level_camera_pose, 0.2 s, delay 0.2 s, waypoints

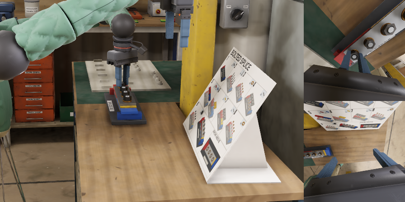R 73 250 1337, 0 100 0, 28 0 -96, 110. L -94 502 1784, 0 100 0, -70 0 -72, 23. Camera 581, 1 30 95, 100 -3 0
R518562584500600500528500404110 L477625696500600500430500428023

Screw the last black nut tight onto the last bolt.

R518562585500600500527500404110 L477626696500600501405500470000
